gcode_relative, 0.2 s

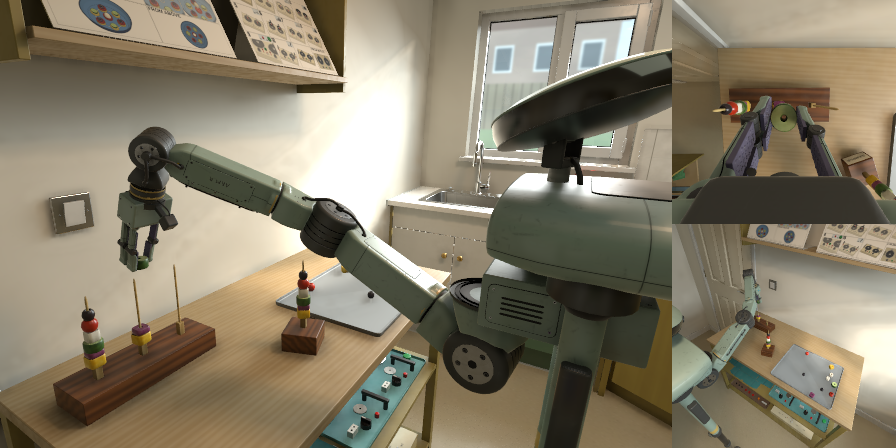R 899 190 278, 36 0 -93, 0 -100 0, 31. Base. Camera 131 656 574, 50 -82 -27, -85 -52 1

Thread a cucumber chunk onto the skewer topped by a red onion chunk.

G91 G1 X4.1 Y9.9 Z2.8 A0.3 B0.1 C0.8 S27.9
